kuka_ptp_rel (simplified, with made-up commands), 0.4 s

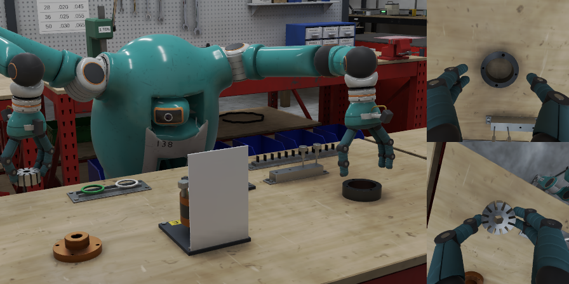R joints 52 120 -34 116 -69 83 83, 355 -461 937, -12 -8 -99, -49 87 -1, 50, tips 0 -34 145, 12 34 146, -12 34 146. L joints 109 52 -69 60 -93 89 -59, 677 231 931, 14 0 -99, -1 -100 0, 102, tips 0 60 146, 12 -59 147, -12 -59 147. Torso joints 404. Base. Camera 1627 -632 1320, -86 43 -26, 45 89 -2

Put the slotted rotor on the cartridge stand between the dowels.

R: PTP_REL {A1 16.88, A2 -22.38, A3 5.60, A4 3.42, A5 -4.34, A6 22.99, A7 24.31}
R: GRIP(35.4)
L: PTP_REL {A1 -0.17, A2 0.05, A3 -0.01, A4 0.05, A5 0.02, A6 -0.11, A7 -0.03}
L: GRIP(102.7)
